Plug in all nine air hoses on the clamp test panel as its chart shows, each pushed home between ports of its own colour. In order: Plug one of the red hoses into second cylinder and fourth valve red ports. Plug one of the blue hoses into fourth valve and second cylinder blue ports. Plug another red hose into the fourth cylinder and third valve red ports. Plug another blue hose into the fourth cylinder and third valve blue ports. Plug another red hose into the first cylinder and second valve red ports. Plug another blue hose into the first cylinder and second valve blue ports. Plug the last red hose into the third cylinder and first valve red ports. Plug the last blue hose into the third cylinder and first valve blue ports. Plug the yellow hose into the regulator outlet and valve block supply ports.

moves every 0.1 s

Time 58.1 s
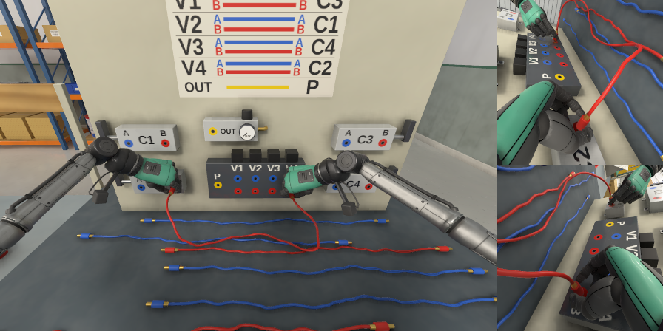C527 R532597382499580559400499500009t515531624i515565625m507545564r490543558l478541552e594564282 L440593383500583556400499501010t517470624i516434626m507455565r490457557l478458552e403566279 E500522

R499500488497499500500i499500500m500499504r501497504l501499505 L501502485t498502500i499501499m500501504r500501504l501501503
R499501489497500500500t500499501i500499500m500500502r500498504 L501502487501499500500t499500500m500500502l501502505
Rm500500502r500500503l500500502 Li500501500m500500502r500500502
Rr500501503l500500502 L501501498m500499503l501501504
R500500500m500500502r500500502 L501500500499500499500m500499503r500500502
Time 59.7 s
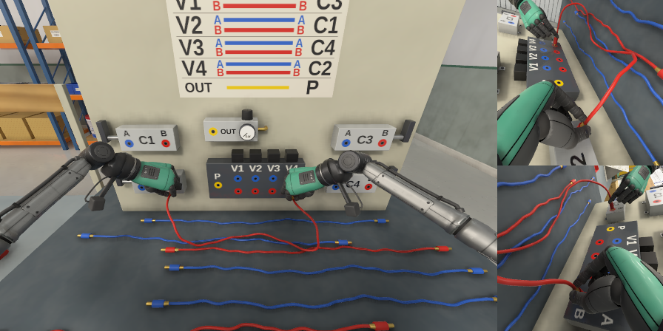C527 R532596379499583556400499499000t515535625i516555626m506544574r490540566l479539559e595564282 L441593379499583556400499500000t515465625i517446626m507457574r490460566l478461560e399568276 E500522

R499500505t504540481i507465479r500500497 L500501505t504463482i507535479l501500497
R501501508t504540479i507463477m500500497l501500497 L500501508t505463481i507537478m500500497r500500497
R502502512m500500497r500500497 L499502512m500500497r500500497l501499497
R502503515m500500497r500500497l501500498 L498503515m500500497
R503503517m500500497l500500498 L498504517m500500497r500500497l501500498
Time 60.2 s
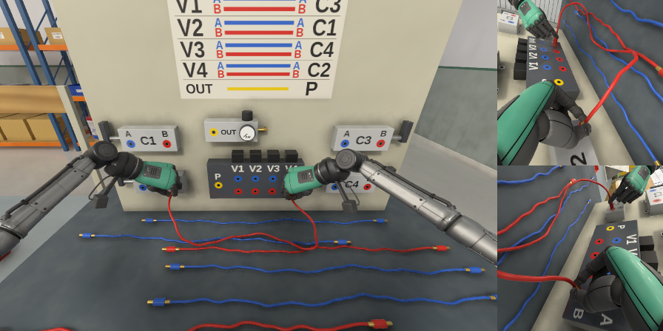C527 R532597382499583556400499499000t516539624i517555626m506544569r490540562l479540556e592564286 L441593382500583556400499500000t517463624i517446626m507457569r490460561l479460555e402568280 E500522

R502504517m500500497r500500497l500500498 L497504518m500500497r500499497l500500498
R502504517
Rt504538480m500500497r500501497l500501498 Lm500500497r500499497l500500498
hold
Rm500500497l500501498 Lm500499497r500499498l500499498
